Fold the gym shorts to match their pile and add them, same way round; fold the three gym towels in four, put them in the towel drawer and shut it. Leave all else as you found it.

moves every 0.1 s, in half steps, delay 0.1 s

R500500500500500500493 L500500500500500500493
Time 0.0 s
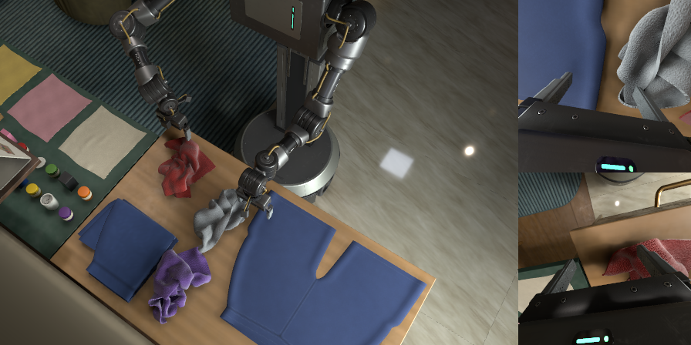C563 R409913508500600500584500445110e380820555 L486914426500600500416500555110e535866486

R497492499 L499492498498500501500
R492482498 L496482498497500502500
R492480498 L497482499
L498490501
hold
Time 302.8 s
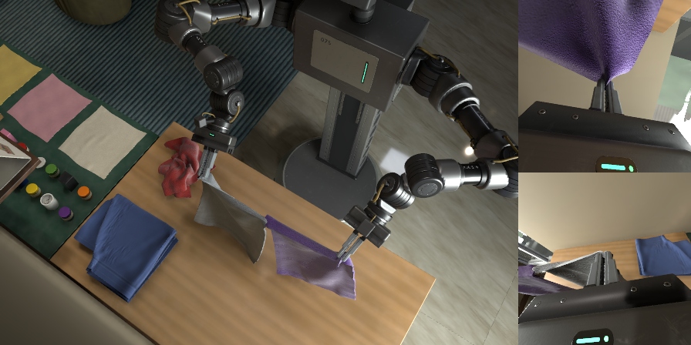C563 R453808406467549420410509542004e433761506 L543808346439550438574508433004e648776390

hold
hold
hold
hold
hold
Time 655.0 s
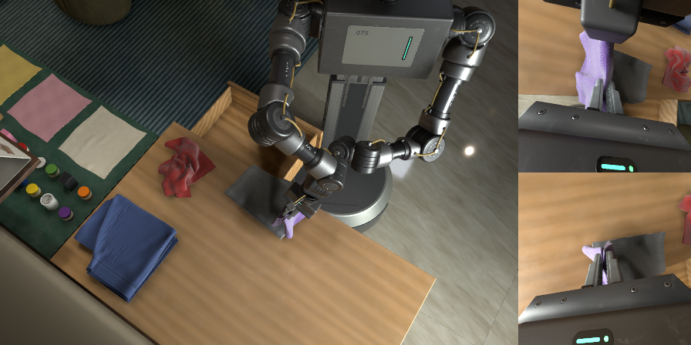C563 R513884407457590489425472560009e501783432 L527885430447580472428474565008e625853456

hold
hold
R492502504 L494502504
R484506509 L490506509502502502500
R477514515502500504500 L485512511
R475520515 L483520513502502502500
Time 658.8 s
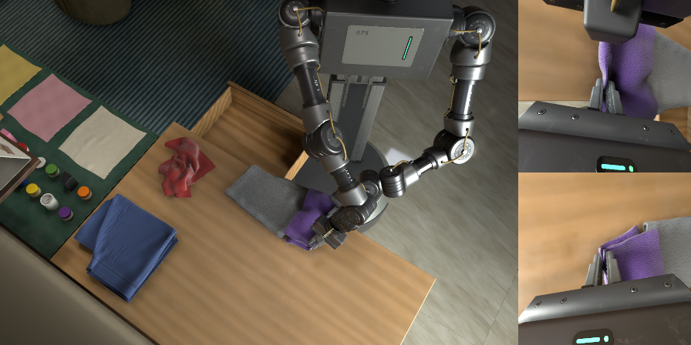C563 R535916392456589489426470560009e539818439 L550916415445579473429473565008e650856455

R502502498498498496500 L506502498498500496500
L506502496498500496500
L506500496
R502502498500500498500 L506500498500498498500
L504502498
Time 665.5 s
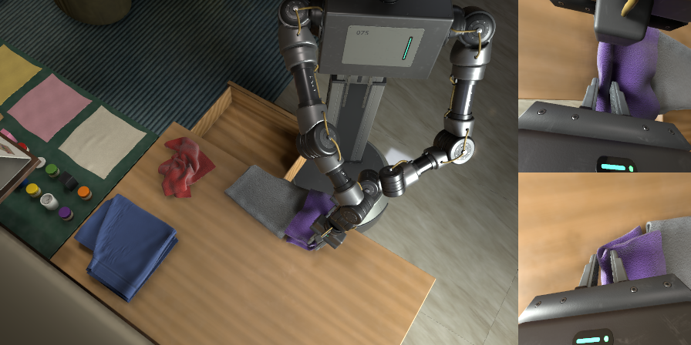C563 R536916392458590487424473560022e535817438 L551916414448580472427475564022e650856455

R504492496496496492510 L506494498496496494511
R510492491491494488500e451486489 L512494493494494492500
R519492489489494487500e457490490 L517494487493492490504
R531492482489494487500 L529496480495492490500
R539492478489494487504 L537496476495494490503
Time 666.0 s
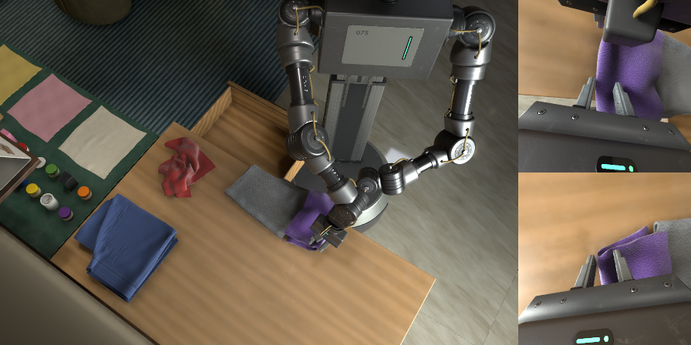C563 R541914389469592478419486557036e526813436 L556915411456583465422484561037e651856454

R533494482489494489500 L533494478496494492500
R523492489489494491508 L523490485496494494507
R510484495490496493500 L514484493496496494500
R502474498492496494507 L508478498496496494507
R500468500 L506470502498496496500
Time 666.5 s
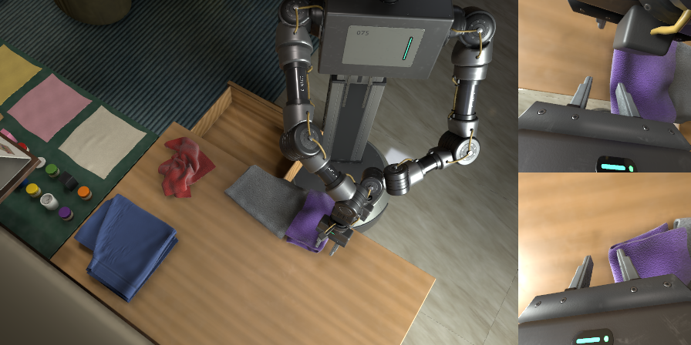C563 R545911386476592469416496555051e520810434 L561911408461583460419490558051e653855453

R504464502496498496506 L506466504498496496506
R504462502 L508462504498498496500e498496494
R502462500496498498503 L506464504498498496503
R500468500 L504468504
R500476502498500498500 L502476504
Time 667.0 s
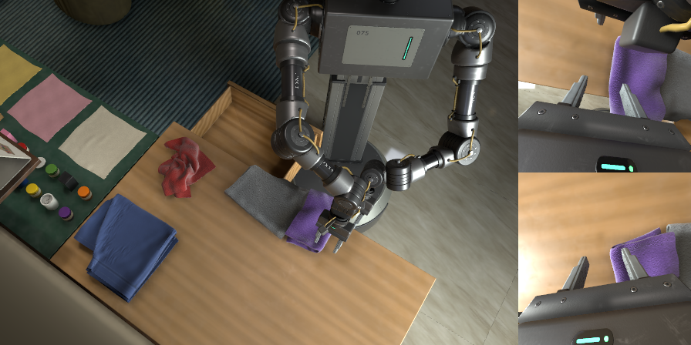C563 R545901387478591466415500553060e515804433 L563902409465584458418494557060e652855453

R500486500
L500496500
hold
hold
B500500499
B500500490
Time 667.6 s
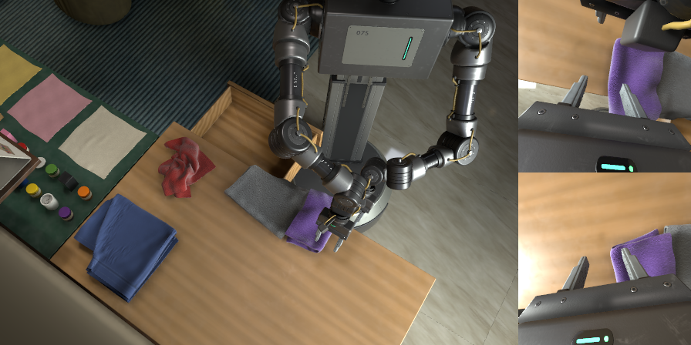C563 R545899386479591465416500553060e514803432 L563901409465584458418494556060e652855453

B500500474
R496500502 L498500500 B500500456
L494500501 B500500443
R492500501 B499500437
R496500501 L496500503 B499500437
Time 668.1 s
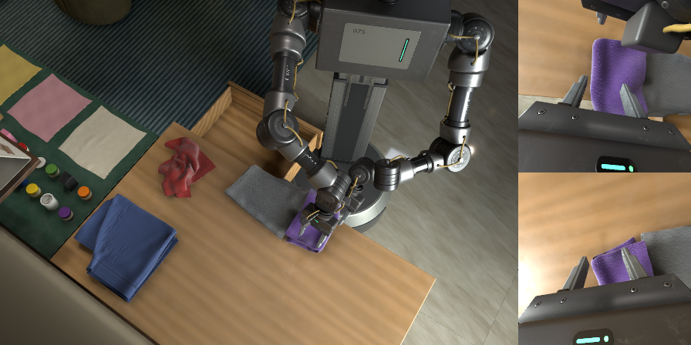C563 R525900394474591469424500565060e498803445 L545901413459584463426494567060e637855443

B499500442
B500500454
L504500499 B499500472
R503500497 B499500490
R507500497 L506500498
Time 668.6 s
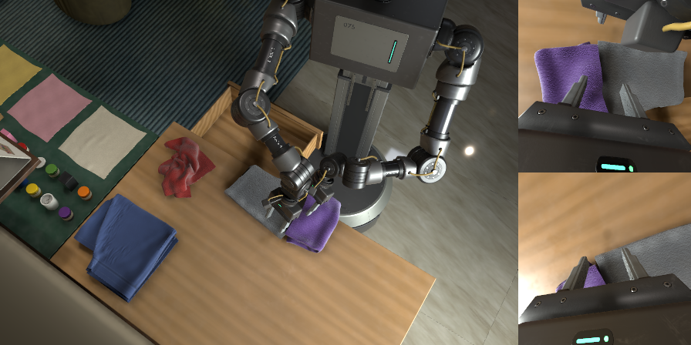C563 R502900406470591473435501576060e486803459 L525901422454584470438494578060e624855437

hold
hold
hold
hold
hold
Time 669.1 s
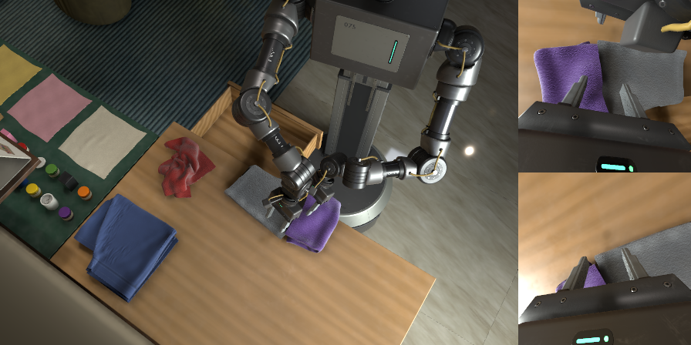C563 R503900406469591473435500576060e487803459 L526901422454584470438494578060e624855437

R500498500
hold
hold
R491500510500498500500 L490500514500498500500
R483500522502496499504 L480500531499496498504
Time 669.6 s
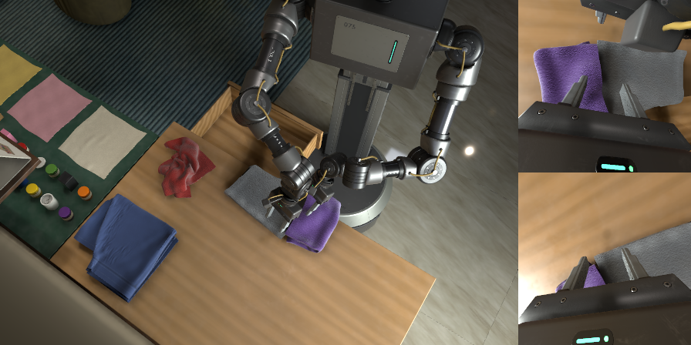C563 R503899406469591473435500576060e486802459 L526901422454584470438494578060e624855438

R474502533501494497500 L470502550499492496500
R469506542503492497504 L463504559497490497507
R464510546503492497500 L460506564497490497500
R463512544503490497503 L461508562499488496510
R467516538505490496500 L464512557499488496500
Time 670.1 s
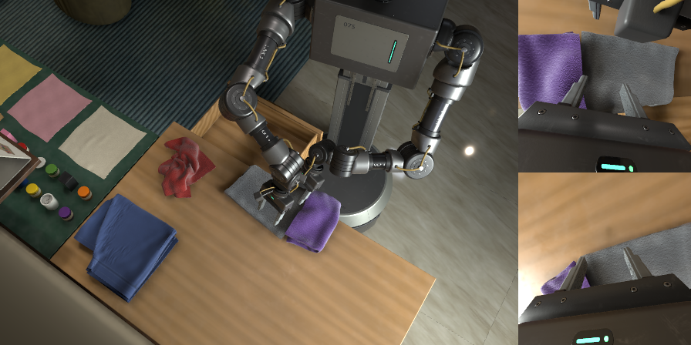C563 R495901416473592473431500572069e472802466 L517902436458584466432497574060e612857445

R472520534505490496500 L468516546497488497511
R478524526503492497500 L475518535497488497500
R482530520503492497500 L478524526499490496500
R486540514 L481536518
R489550511500498500503 L487546511500498500500
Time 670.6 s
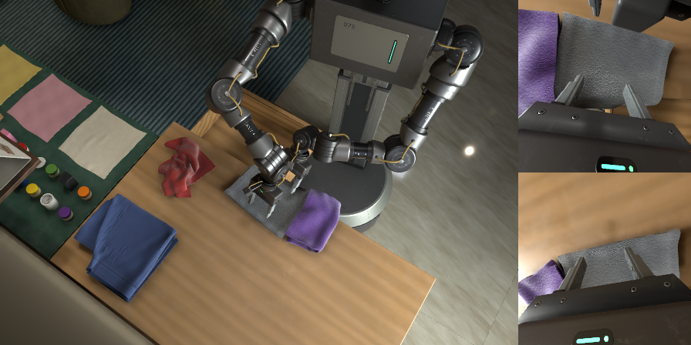C563 R489907423478594474425500566069e465805471 L510907446465585460425500566072e602855449

R494548507 L494546507e485488493
R496536501 L496534501
R498520501 L498518501
hold
hold
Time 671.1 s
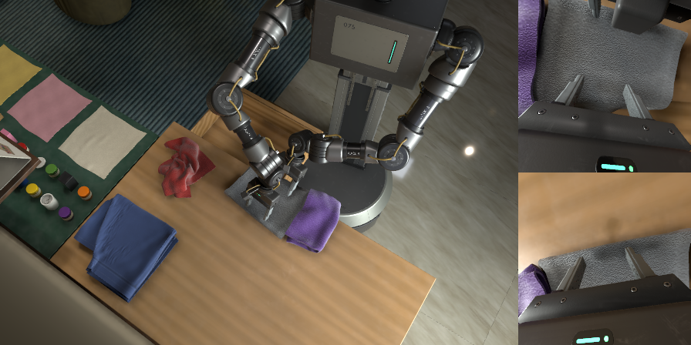C563 R487917424478594474425500566072e466811473 L508916447465585460425500566072e599853449

hold
hold
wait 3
R502498499
hold
hold
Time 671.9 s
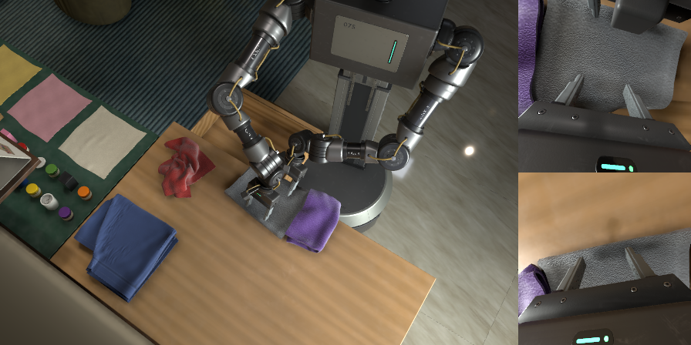C563 R487916424478594474425500566072e466811472 L508916447465585460425500566072e599854449

hold
R500502500 L500502500
R500506500 L500506500
R500510500 L500508500
R500512500 L500510500
R500512500 L501512502
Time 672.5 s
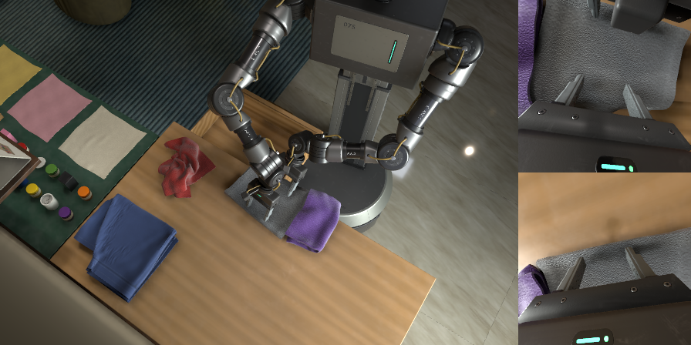C563 R487919424478594474425500566072e467812473 L508918447465585460425500566072e599853449

R500512500e509502495 L501512502
R501510502e509502495 L500510500
R501508502e506504498 L500508500
R500508500502500499500e506506498
Re504506499
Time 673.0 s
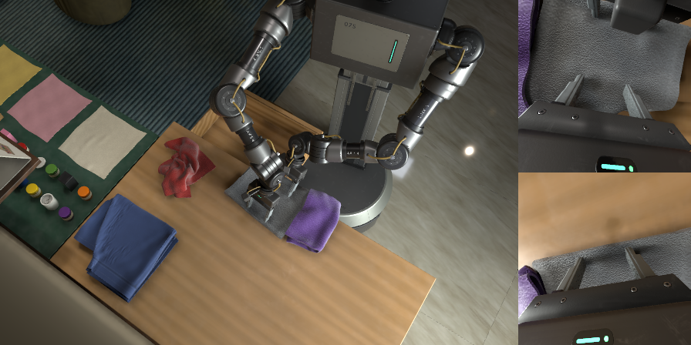C563 R487920424477594474425500566072e468812472 L508919447465585460425500566072e599853449

hold
hold
hold
R504506499500500500490 L503506497500502500492
R505506496500500500490 L507506495500502500490
R508506493502500499490 L510506492502500499490
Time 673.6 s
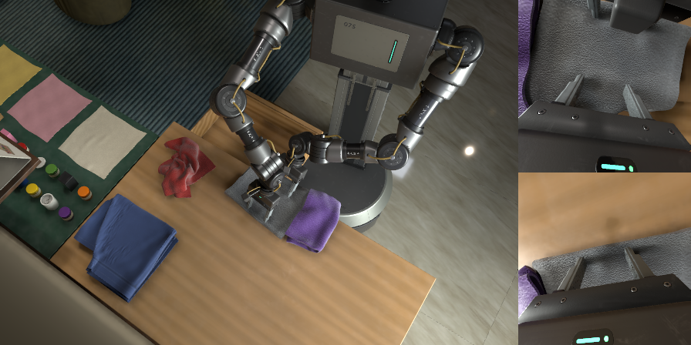C563 R488920423477594474425500566062e469812472 L509919447464584460425500566064e599853448

R508506493502500499490 L509506490
R510506492500500500490 L509508490499500498490
R508506493500500500490 L511506489499500498490
R506506493500500500490 L511506489499500498490
R508506493502500499490 L511508489502500499490
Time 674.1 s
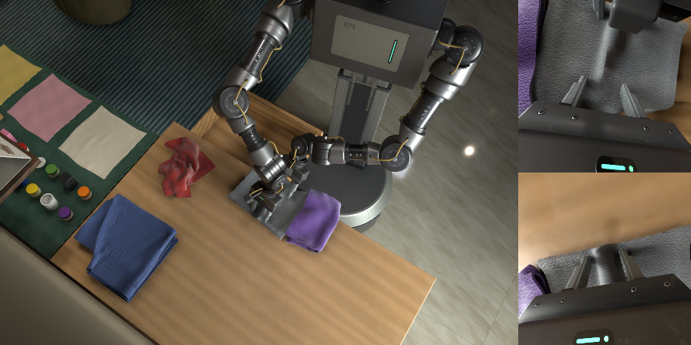C563 R490920422477594474425500566043e471813470 L511919446464584460425500566052e601854447

R508506493502500499490 L509506490502500499490
R510506492499500498490 L511506489499500498490
R508506493500500500490 L510508492499500498490
R508506493500500500490 L509506490499500498490
R508506493500500500492 L510506492501500497490
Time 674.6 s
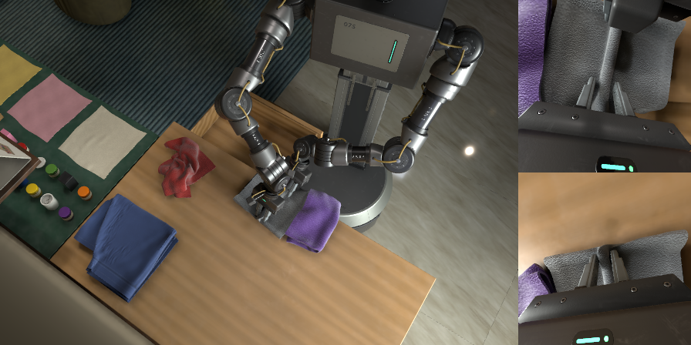C563 R492920420477594474425499566017e473813469 L513919444464584460425500566024e603854446

R508506493499500498490 L511508489501500497490
R508506493502500499492 L511508489500500500490
R508506493 L511506489500500500490
hold
R503506497 L504508494501498497495
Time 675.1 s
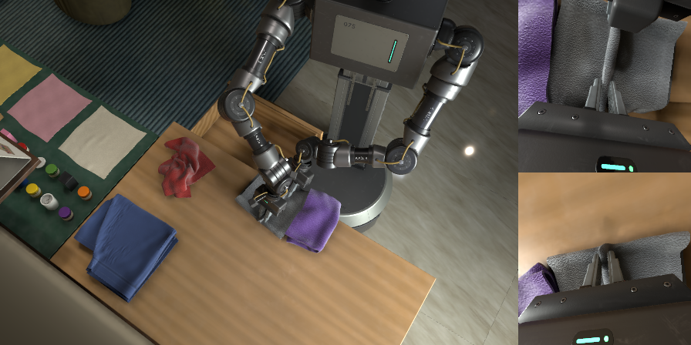C563 R493920419477594475425499566013e475814468 L514919443464584460425499567014e605854444

L503506497499498498495
R502506499499500498490 L503506497499500498490
hold
hold
hold
hold
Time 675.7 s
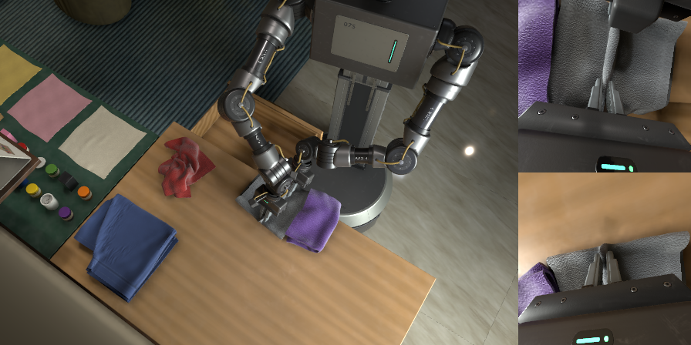C563 R493920419477594475425499566009e475814468 L514919443464584460425500566009e605854445

hold
R502498499 L503498497
R502488499 L503488497
R501474497 L501476497
R501462497 L502464499
R505454496497500499500 L504456500499498498500
R509452495497500497500 L506452498497498497500e501506508
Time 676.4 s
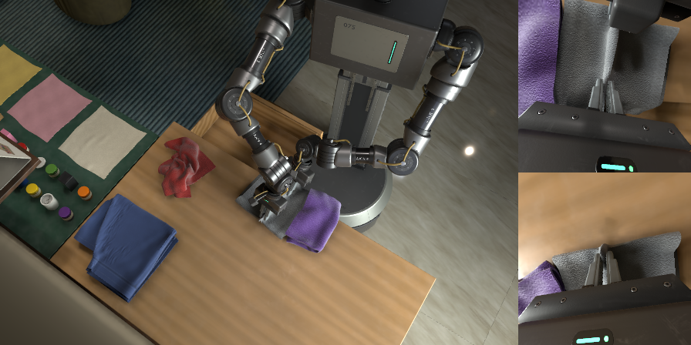C563 R494914418478594475425500566008e472809468 L515913442465585460425500566008e607856446

R515450488495498493500 L510450492497496497500e502506510
R518452485495498493500 L516452485496496495500
R521456481493498494500 L521456483496496495500
R525456480493496494500 L525456482496496495500
R526456479492494490500 L526458479496494495500
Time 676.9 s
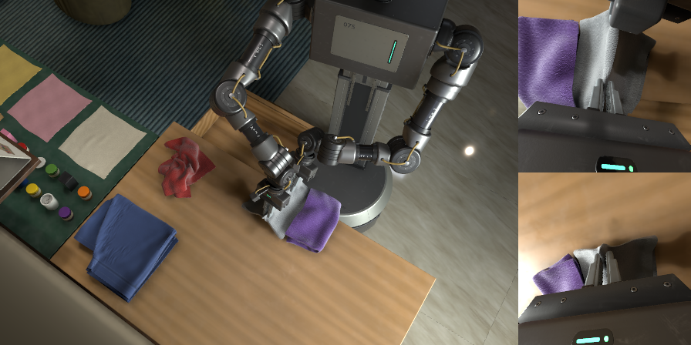C563 R498901415483594470423507564008e469801468 L518901439469585457423505564008e609859450

R528458479491494488500 L528460479496494495500
R529460476489494487500e486474503 L529462476495494493500
R532464473489492487500e487482505 L533468475493492494500
R536470471488492485500e488492507 L536474471493492494500
R537478469488492485500e491498505 L538478471493492494500
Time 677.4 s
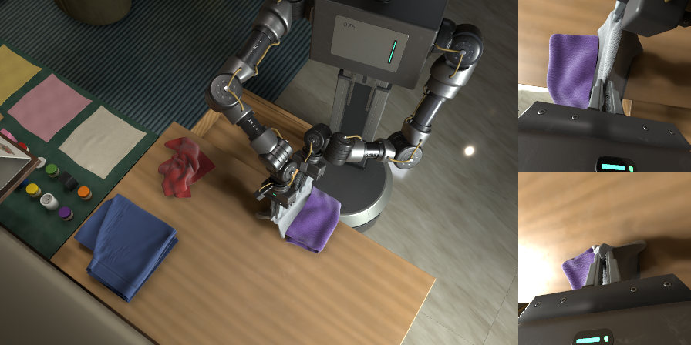C563 R507890408496592460421522557007e466797469 L527890432476584451420512559008e611863456

R535484469489492487500 L537484473495492493500
R534486472489492487500 L533488475496494495500
R528492477489494489500 L528492479496494495500
R521496481493494492500 L520496484
R512498491496496495500 L510498492
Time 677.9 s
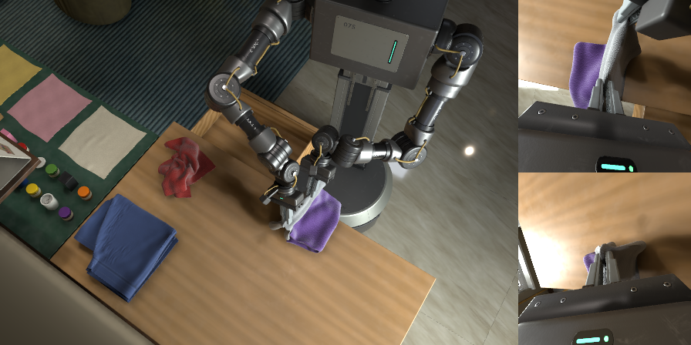C563 R514888402507588453420533550007e466798469 L535888426482583447418517554008e615864456

R505498496 L504500499499498498500
hold
hold
hold
hold
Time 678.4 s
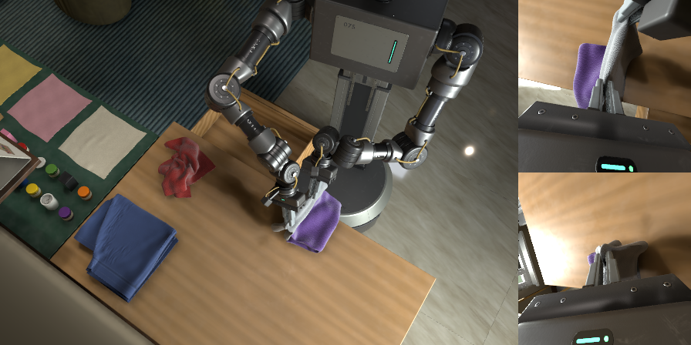C563 R515887401509587452420535549007e466798469 L535888425483583447417518554008e615864456

hold
hold
hold
hold
R500500500
hold
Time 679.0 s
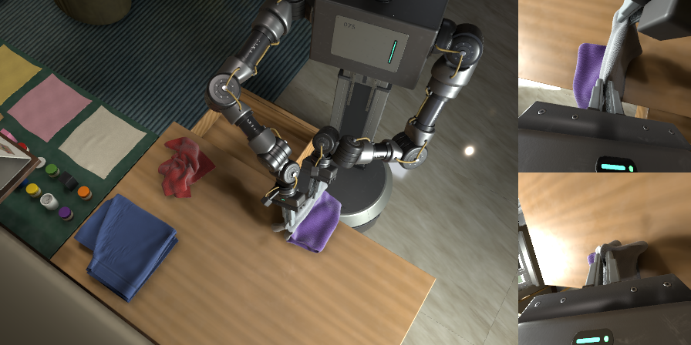C563 R515887401509588452420535549007e466798469 L535888425483583447417518554008e615864456

R503500497 L504500499
R512500491 L510500492
R520502486 L518504487
R529506480 L526508484
R529514480 L526516484
R520526486 L518528487
